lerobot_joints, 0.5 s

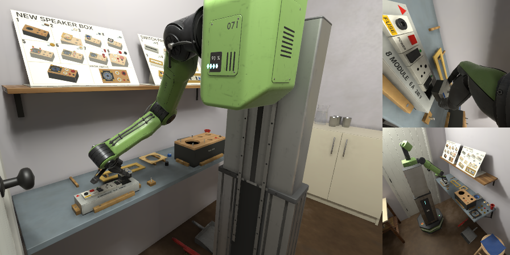R joints -25 41 94 -109 76, 119 -512 854, -71 -4 -71, 4 -100 2, 25, tips 15 19 124, 15 73 125, 6 45 62, -10 43 56. Torso joints 830. Base. Camera 467 256 1271, -68 -69 -25, -72 70 3
{"j1.pos": -25.3, "j2.pos": 41.1, "j3.pos": 94.1, "j4.pos": -108.6, "j5.pos": 76.4, "grip.pos": 26, "thumb_x.pos": 14.8, "thumb_y.pos": 19.3, "thumb_z.pos": 124.4, "index_x.pos": 14.8, "index_y.pos": 73.1, "index_z.pos": 125.3, "middle_x.pos": 6.2, "middle_y.pos": 44.7, "middle_z.pos": 62.5, "ring_x.pos": -10.0, "ring_y.pos": 43.4, "ring_z.pos": 55.7, "t1.pos": 829.8, "forward.pos": 0.0, "left.pos": 0.0, "turn_left.pos": 0.0}

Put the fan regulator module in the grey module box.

{"j1.pos": -25.3, "j2.pos": 41.1, "j3.pos": 94.3, "j4.pos": -108.8, "j5.pos": 76.4, "grip.pos": 10, "thumb_x.pos": 16.8, "thumb_y.pos": 42.8, "thumb_z.pos": 118.8, "index_x.pos": 18.0, "index_y.pos": 49.3, "index_z.pos": 118.5, "middle_x.pos": 6.2, "middle_y.pos": 44.7, "middle_z.pos": 62.9, "ring_x.pos": -10.0, "ring_y.pos": 43.5, "ring_z.pos": 55.7, "t1.pos": 810.7, "forward.pos": 0.0, "left.pos": 0.0, "turn_left.pos": 0.0}
